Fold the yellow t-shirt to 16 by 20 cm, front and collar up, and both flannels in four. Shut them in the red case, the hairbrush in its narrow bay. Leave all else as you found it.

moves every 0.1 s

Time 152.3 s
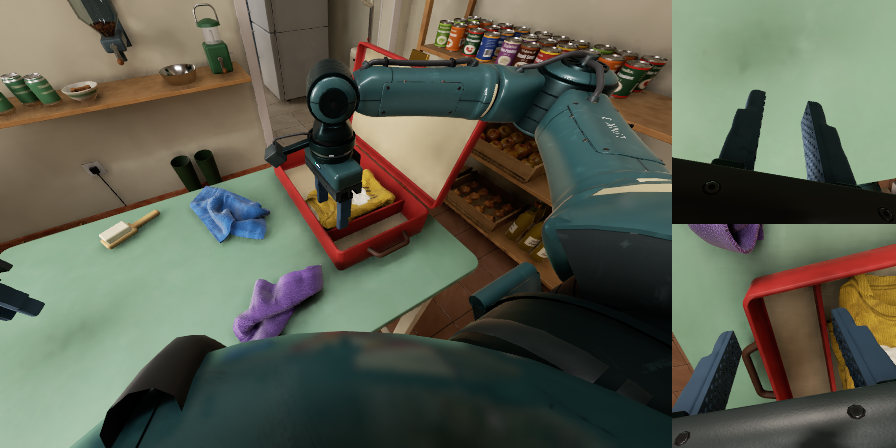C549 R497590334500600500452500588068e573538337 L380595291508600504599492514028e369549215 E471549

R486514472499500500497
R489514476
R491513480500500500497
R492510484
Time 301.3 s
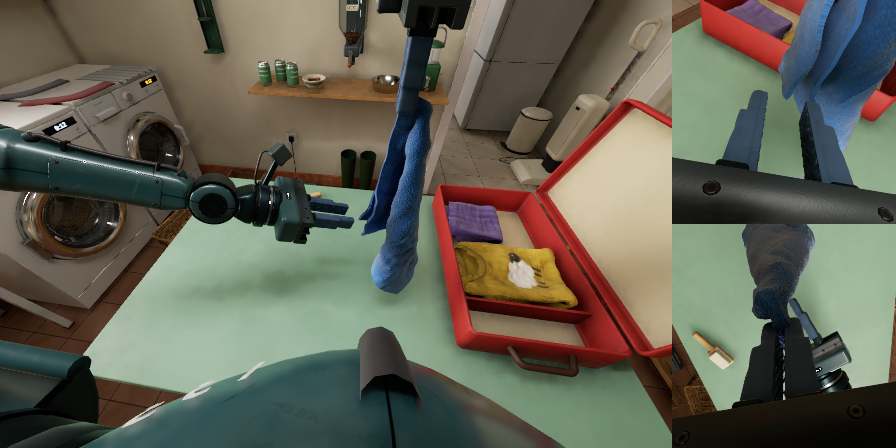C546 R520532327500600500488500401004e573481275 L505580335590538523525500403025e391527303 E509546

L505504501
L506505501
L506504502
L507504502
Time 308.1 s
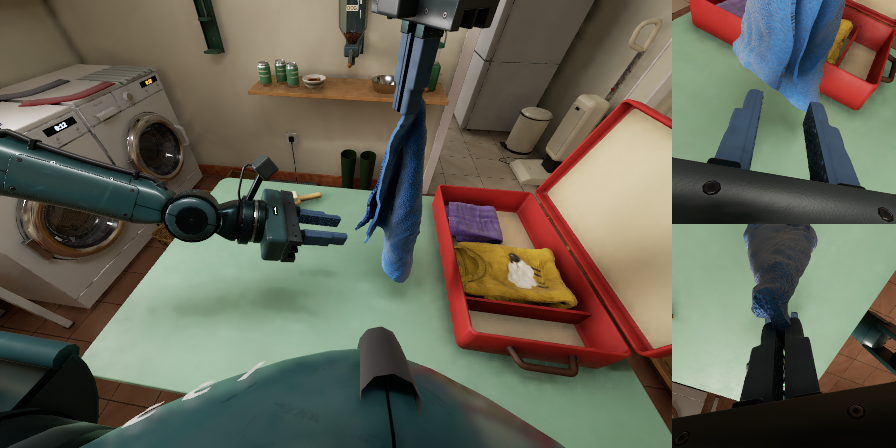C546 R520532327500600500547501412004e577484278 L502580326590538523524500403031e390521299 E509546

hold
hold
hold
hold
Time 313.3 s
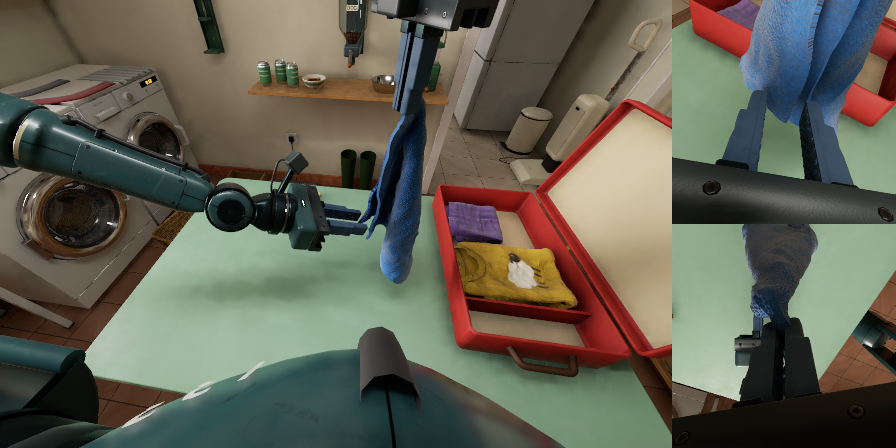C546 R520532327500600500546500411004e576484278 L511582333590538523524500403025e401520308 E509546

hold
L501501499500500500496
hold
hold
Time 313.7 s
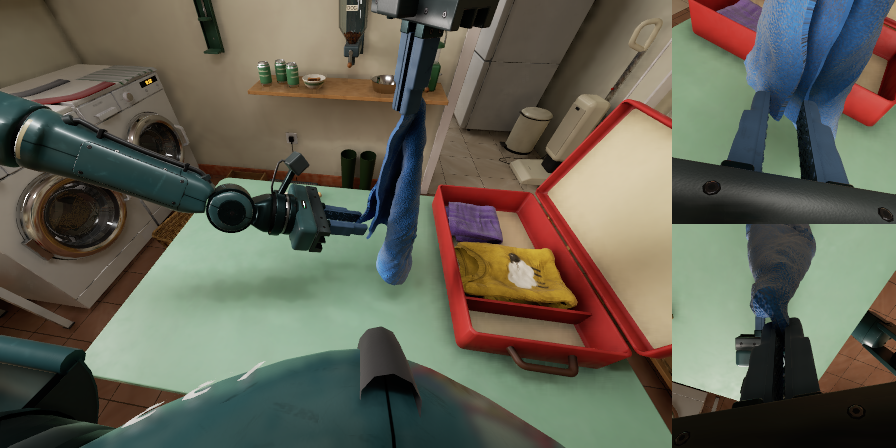C546 R520532327500600500546500411004e576484278 L512582332590538523524500403021e401520308 E509546

hold
L500500500500500500496
L501500500
L501500500500500500495e499504500
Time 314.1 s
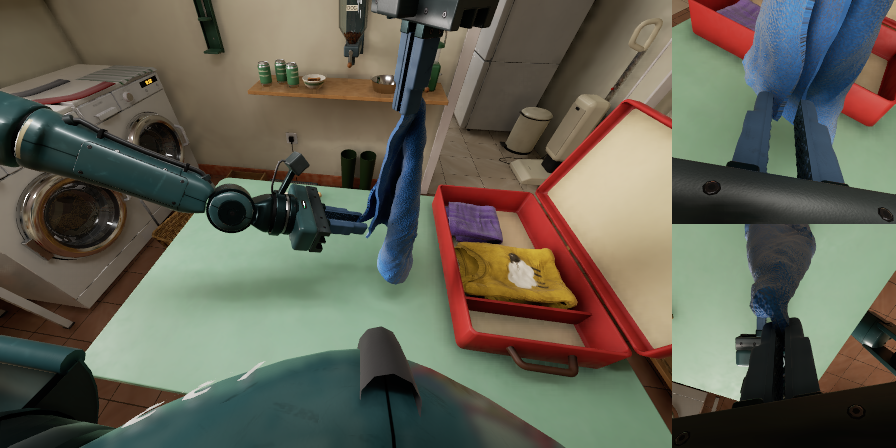C546 R520532327500600500546500411004e576484278 L512582332590538523524500403017e401519308 E509546

L501501500
L500501499
hold
hold
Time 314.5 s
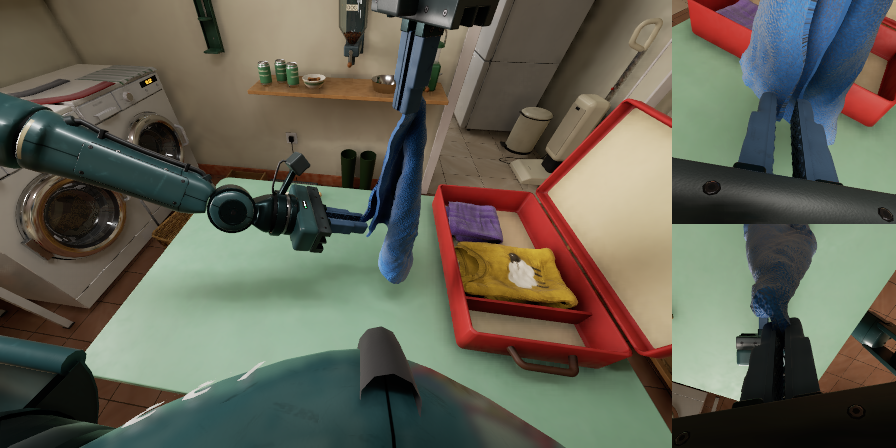C546 R520532327500600500547500411004e576484278 L512582332590538523524500403012e401520308 E509546

L500500500500500500496
hold
L501500500
hold
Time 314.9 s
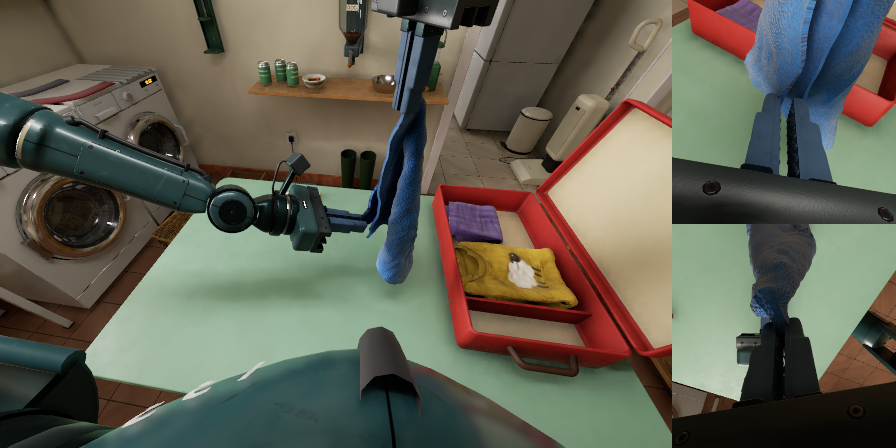C546 R520532327500600500546500411004e576484278 L512582332590538523524500403007e401520308 E509546

hold
L500501500500500500497
hold
L501501499500500500505
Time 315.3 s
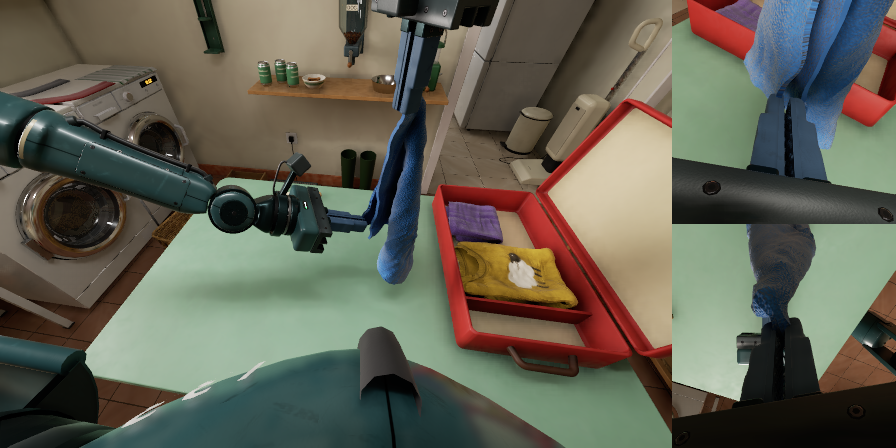C546 R520532327500600500547500411004e576484278 L512582332590538523524500403002e401520308 E509546

L501500500500500500495
hold
L500500500
hold
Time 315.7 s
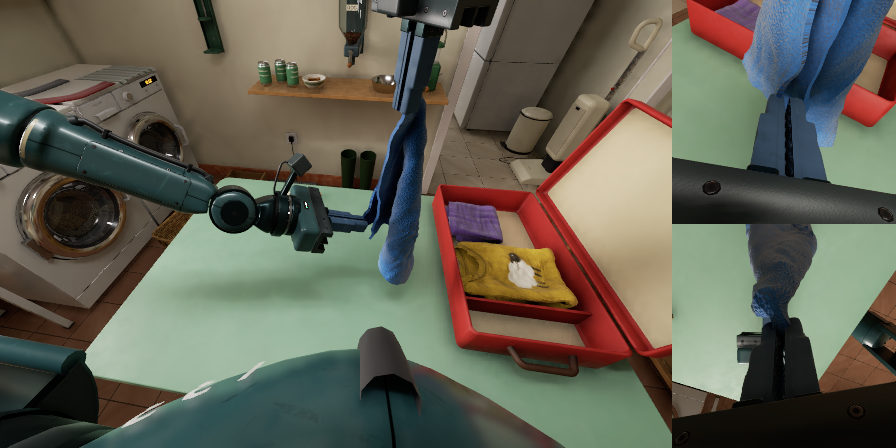C546 R520532327500600500547500411004e576484278 L512582332590538523524500403002e402520309 E509546

hold
hold
hold
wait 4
R500500501500497500500 L498499501500500501500
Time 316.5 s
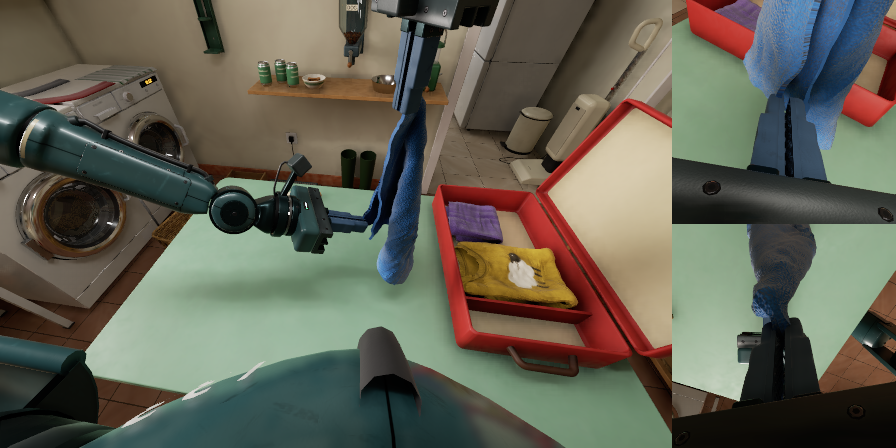C546 R520532327500600500547501412004e576484278 L512583332590538523524500403002e402520309 E509546

R501501502500494500500 L496499503500500502500
R501501503500493500500 L495499504500501503500
R501501503500493500500 L495498504500501503500
R501501503500493499500 L495498504500501503500
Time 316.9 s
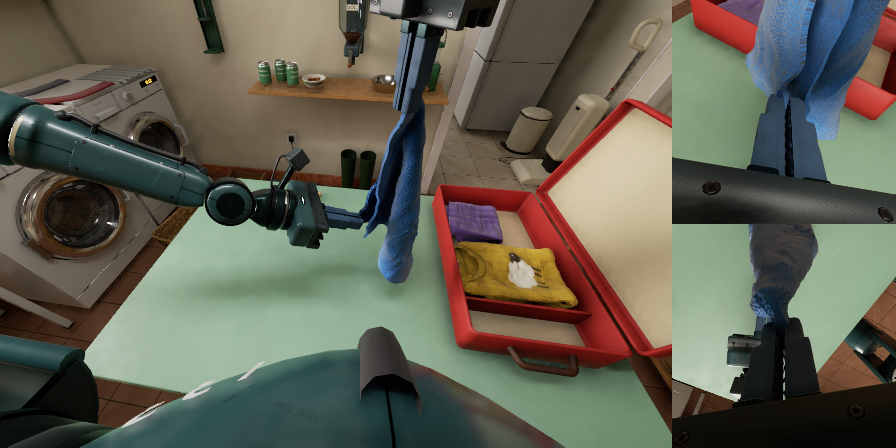C546 R520533328500600500555500417004e577485279 L510582334588541522523501403002e400519307 E509546

R501502503500493499500 L495498504500501504500
R501502504500492500500 L494499504499501504500
R501502504500492500500 L494498505499501504500
R501501504500491500500 L494498505500501504500
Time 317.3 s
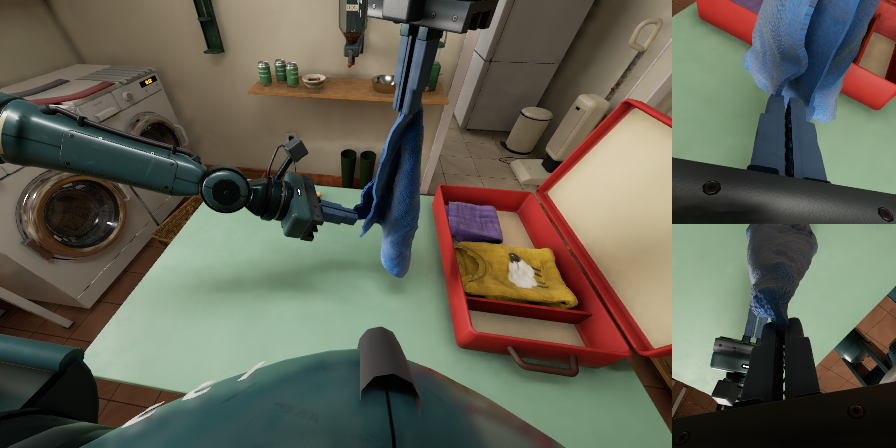C546 R521533330500600500564500423004e577487281 L508581336586547520522501402002e397520306 E509546

R501502504500490500500 L493498505500502504500
R502502505500490500500 L493498506500502505500
R501502505500490500500 L492498507500501505500
R501502505500489500500 L492498507500501505500
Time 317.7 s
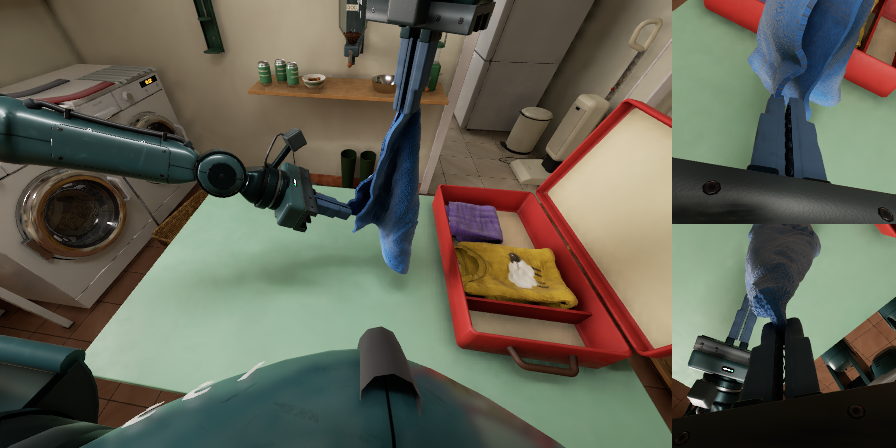C546 R521534332500600500574500432004e577489282 L505580338584552518520503402002e395521304 E509546

R502502506500488499500e499502503 L491498507500502506500
R502502506500487499500e498502503 L490497508500502506500
R502502506500486500500e499504504 L490497508500502506500
R502503507500486500500 L490497508500502507500
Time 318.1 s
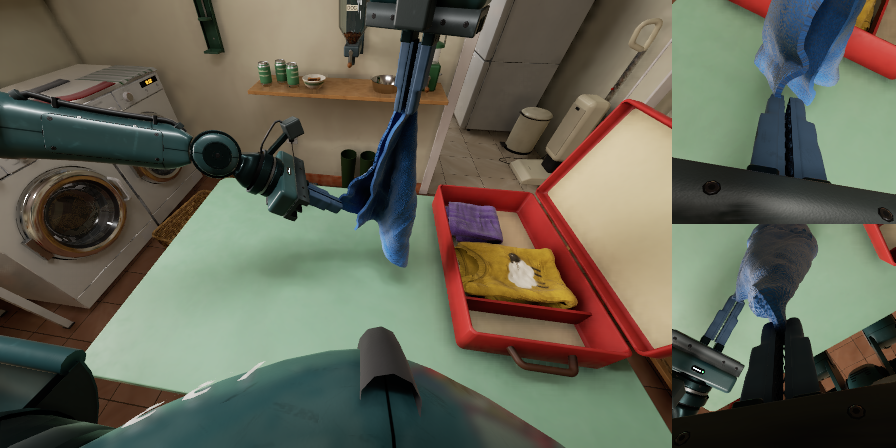C546 R522535335500600500586500449004e577490284 L500579341579560516517504401002e393522303 E509546

R502503508501485500500 L489496509500502507500
R501504507501484500500 L488496509500503508500
R501503507500484500500 L488496509499503508500
R502504508500483500500 L489495510499502508500
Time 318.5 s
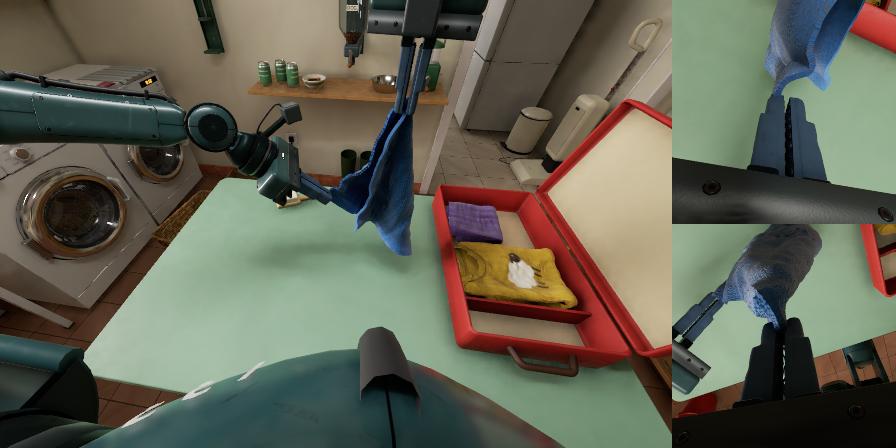C546 R523537338500600500596500470004e577493287 L495577345572568512512505401002e393521302 E509546

R501505509500483500500 L488495510500502508500
R501505509500482500500 L488494510500503509500
R501505509501482500500e497505505 L488494511500503509500
R501506509501482500500e497504504 L488494511500503509500
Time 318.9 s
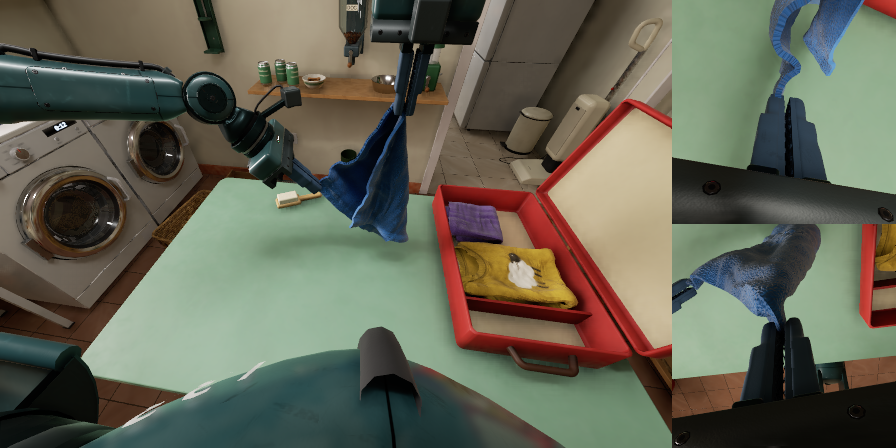C546 R523539342500600500600500496004e576496289 L490575349563577510508506400002e395518303 E509546

R501506509500482500500 L487494510500502509500
R500506509500481499500 L487493510500503509500e508489502
R500506509501482499500 L489493510500503508500
R500504506501489500500 L494496507499502505500
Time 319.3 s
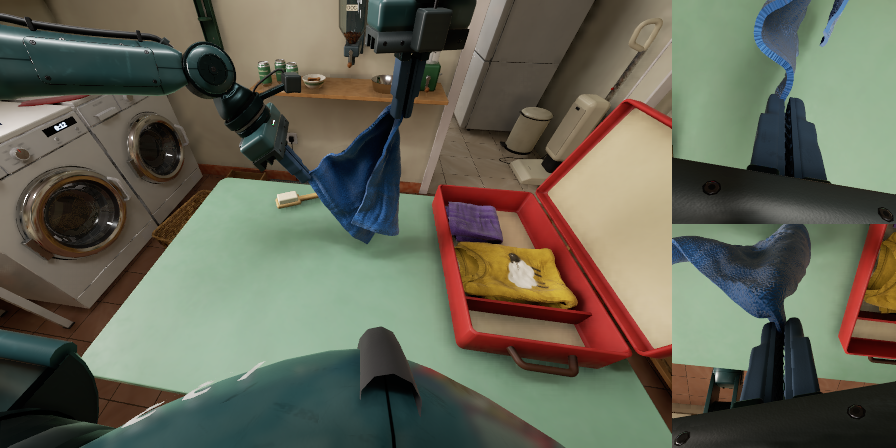C546 R523541345501600500598499522004e574499292 L485572354554584507504506400002e397514303 E509546

L498498502500500502500
R500500500500499500500
hold
hold
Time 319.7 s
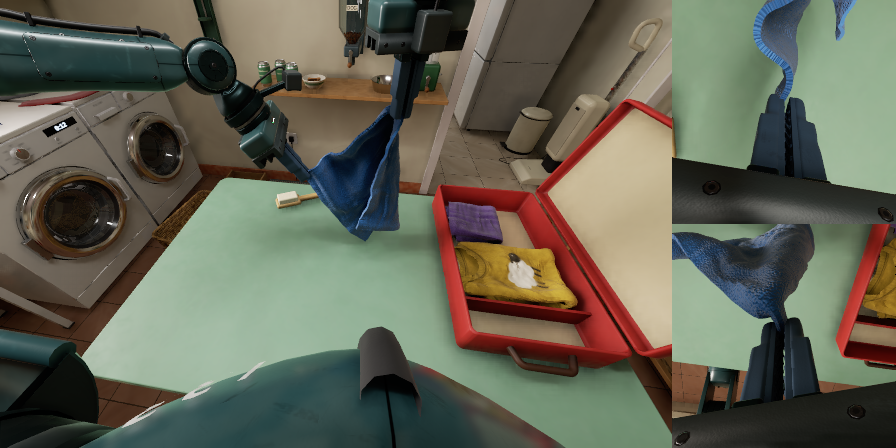C546 R523541346500600500597500523004e574500292 L485572354553584508504506400002e398514304 E509546

hold
R500503504500492500500 L495497505500502504500
R500506508500485500500 L490494509499503507500
R499507510500482500500 L489492511499503509500
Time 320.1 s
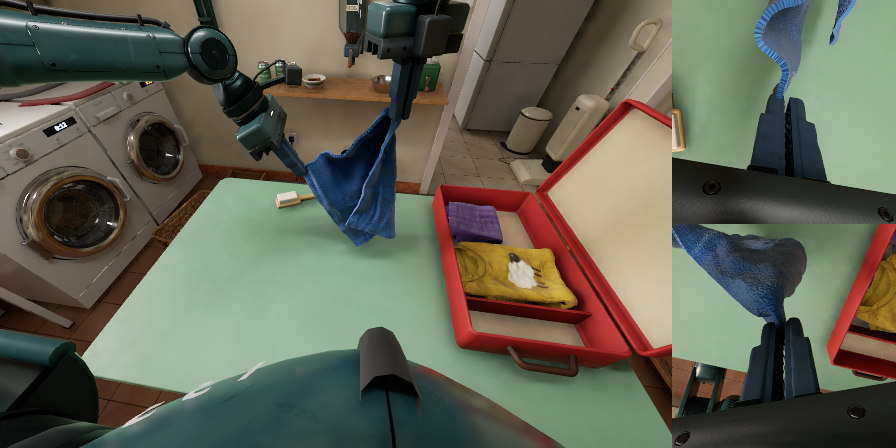C546 R523543347500600500594500533004e574501293 L483570356549587506502506400002e400513304 E509546

R499507510500481500500 L490493510500503509500
R498507509500481500500 L490492510500502509500
R499507509501483500500 L490492510500502509500
R499507509501483500500e494504504 L491492509500503508500
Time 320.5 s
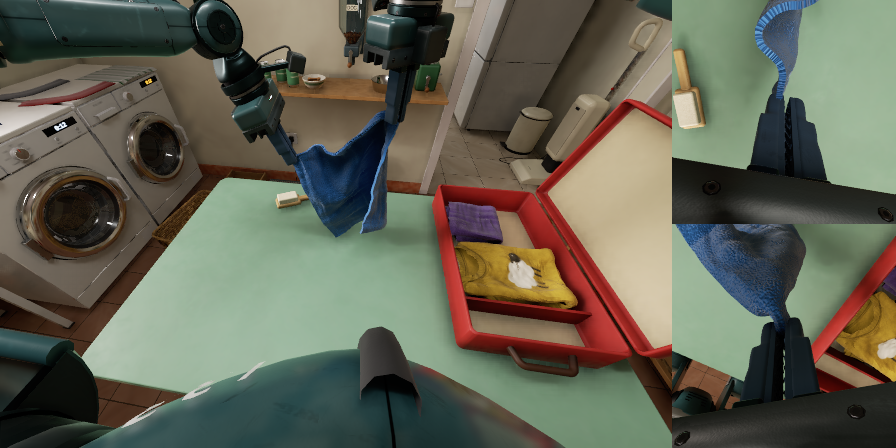C546 R523546351500600500582500557004e571505296 L479567360538593504498505400002e404510306 E509546

R498507509500483500500e493504504 L492493509500503508500
R497507508500484499500e492505504 L492493509500502508500
R498507508500485500500 L492493508500502508500
R498506508501486500500 L493493507500502507500
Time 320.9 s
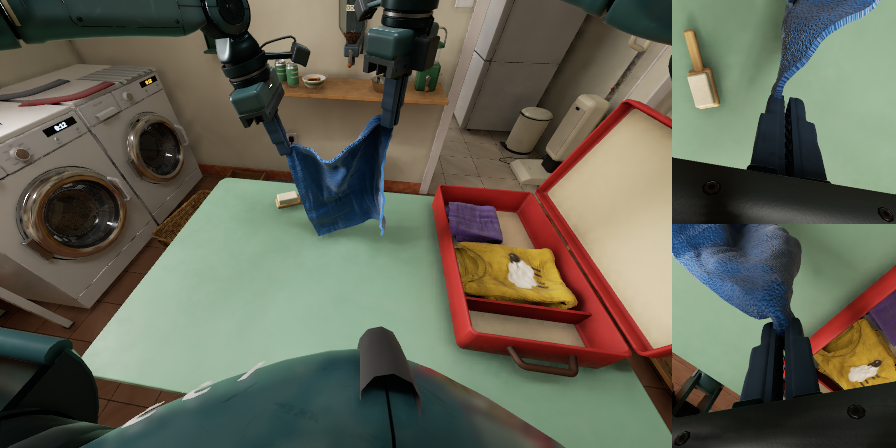C546 R522549355500600500565500576004e568507298 L475564364526597503493504400002e409507308 E509546

R498506507501486500500 L494492507500502506500
R497506507500487500500 L494493507499502506500e513493502
R497506507500488500500 L495493507499502506500
R498505506500488500500 L495494506500502506500
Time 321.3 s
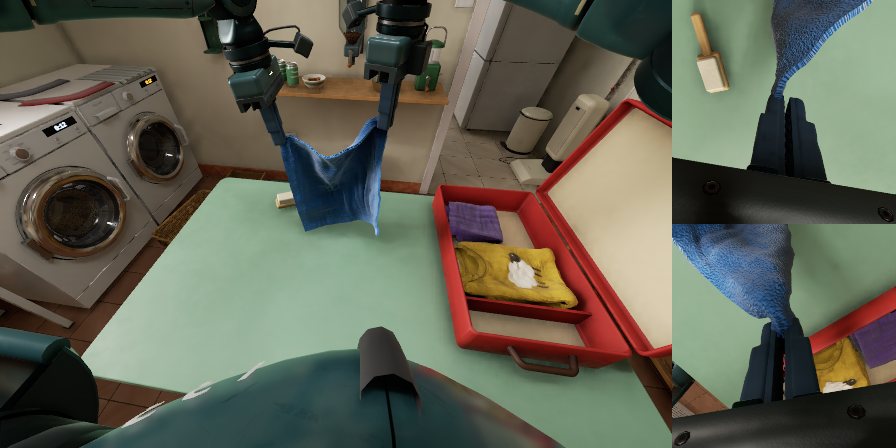C546 R521551358500600500549500587004e565510299 L473561367517598501490503401002e414504309 E509546

R498504506500489500500 L496495505500502505500
R498504505500490500500 L496495505500502505500
R497505505501490499500 L496495505500501505500
R498505505501491500500 L496496505500501505500
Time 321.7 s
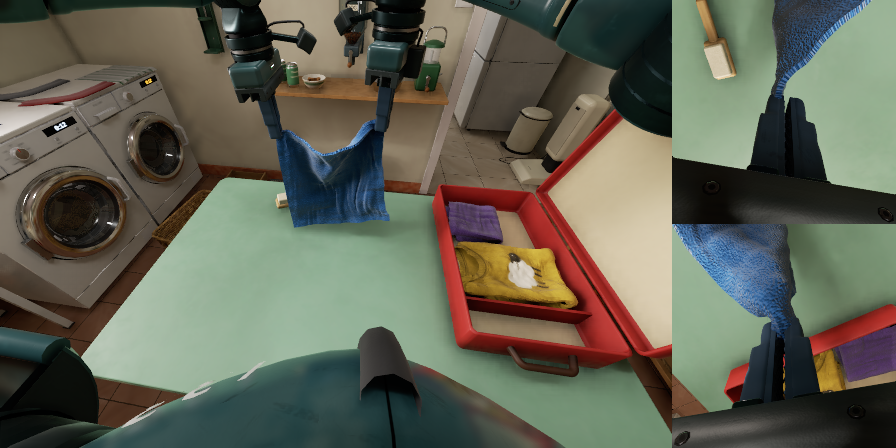C546 R520553361500600500536499593004e563512300 L471559369510599501488502401002e418503310 E509546

R498504505500491500500 L497496504500502504500
R498503505500492500500 L497496504500502503500
R498503504500492500500 L497496504500501503500
R498503504500493500500 L497496504500501504500
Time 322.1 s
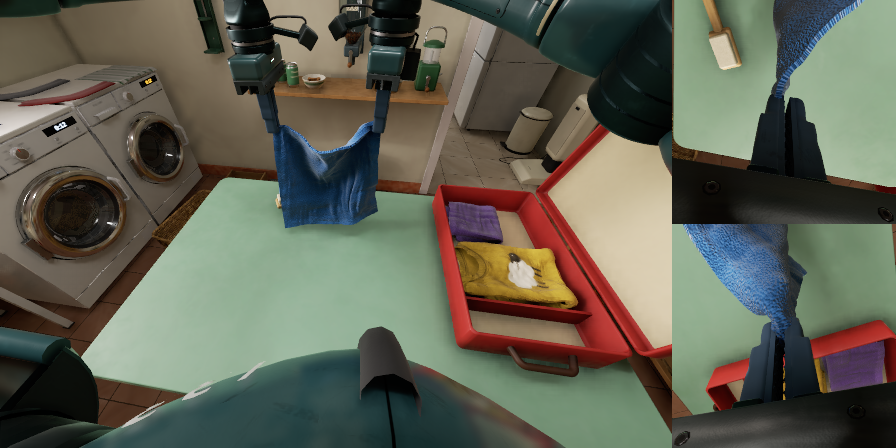C546 R519554362500600500524500597004e560514301 L470557370505600501486501401002e421503310 E509546

R498503504500493500500 L498497503500501504500
R498503503500493500500 L498497503500501503500
R498503503500494500500 L498497503499501503500
L499498502
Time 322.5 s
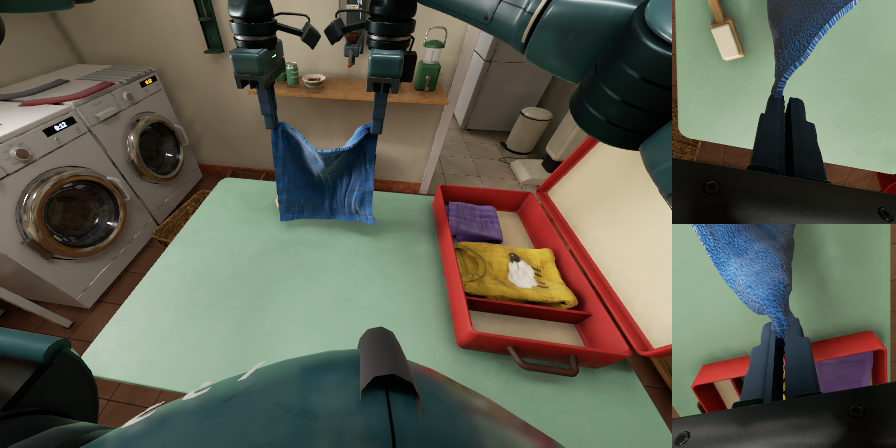C546 R518556364500600500516500599004e558515302 L469556372500600500485500401002e424502311 E509546

hold
hold
hold
R500500500500499500500
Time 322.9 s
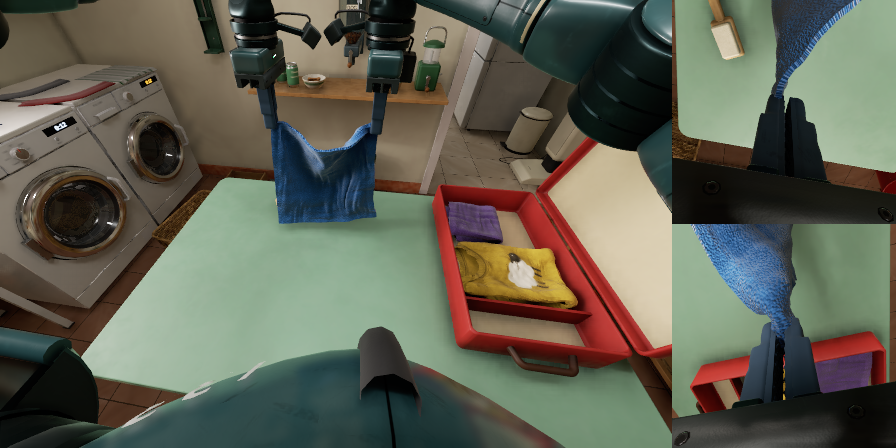C546 R518556364500600500516500599004e558515302 L469556372500600500485500401002e425502311 E509546

hold
hold
R501501500 L499501500
R502502500 L498502500
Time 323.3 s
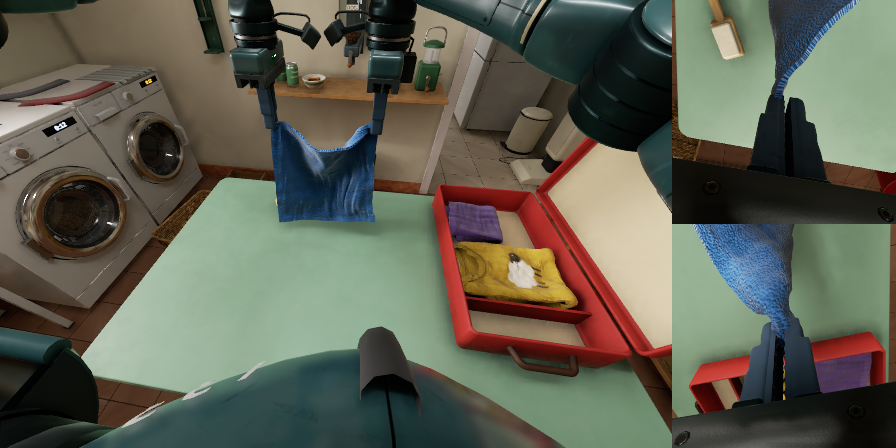C546 R518556364500600500515500599004e558515302 L469556372500600500485500401002e425502311 E509546

R503504500 L496504501e494505501
R504505499 L495505501e492507501
R505505499 L495506501e493506501
R506506499 L495506500
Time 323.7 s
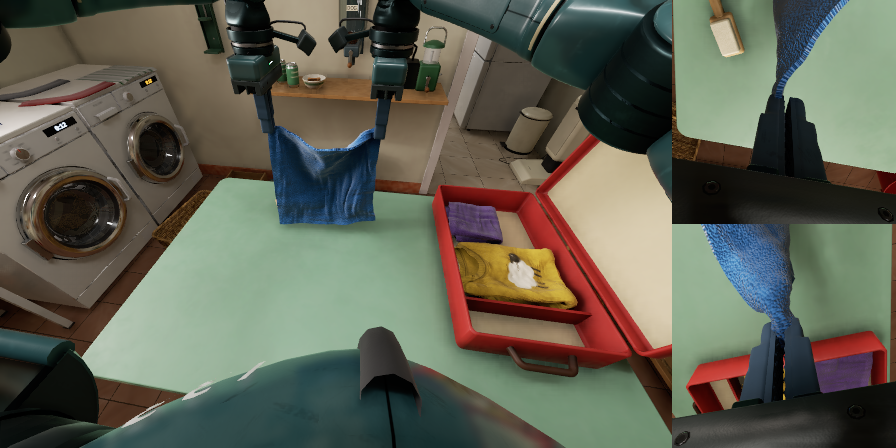C546 R520558364500600500515500599004e561516302 L467559372500600500485500401002e422505312 E509546

R506506499 L495505501
R505505499 L495505501501501500500
R504504500 L496504501
R503503500 L497502500
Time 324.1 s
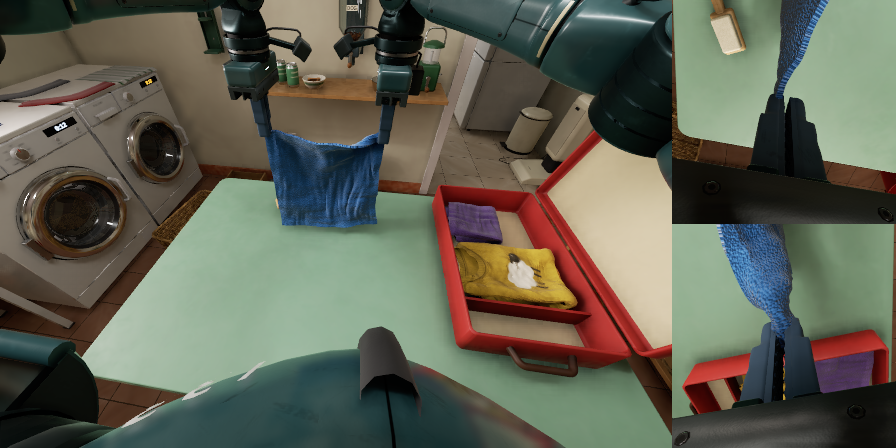C546 R522560363500600500515500599004e564517302 L465560372500600501484501401002e420506312 E509546

Re502497498
hold
L500500500
hold
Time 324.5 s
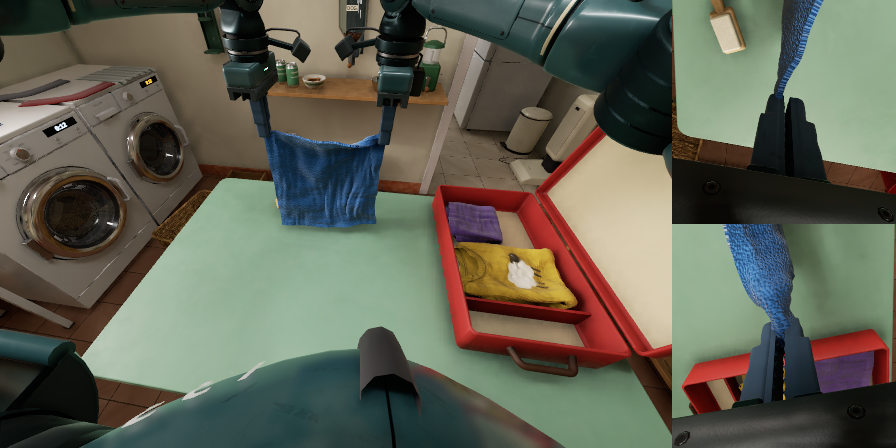C546 R522561363500600500515500599004e564516302 L465561372500600501484501401002e420506312 E509546

hold
hold
hold
hold
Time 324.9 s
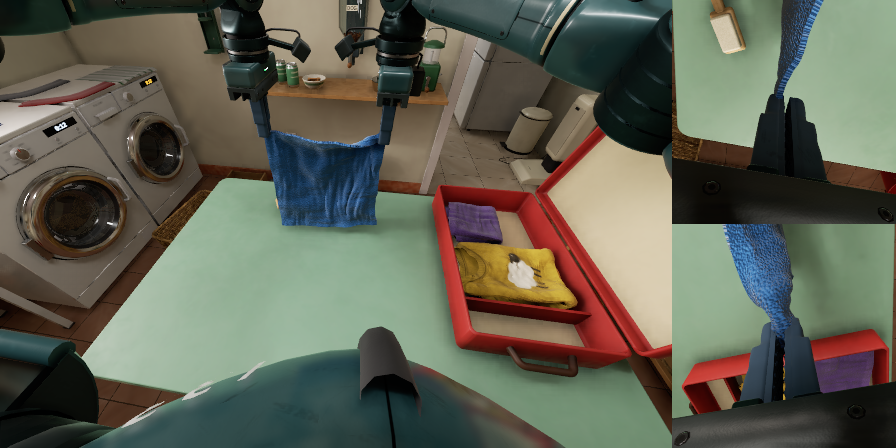C546 R522561363500600500515500599004e564516302 L465561372500600501484501401002e420506312 E509546

hold
hold
hold
hold
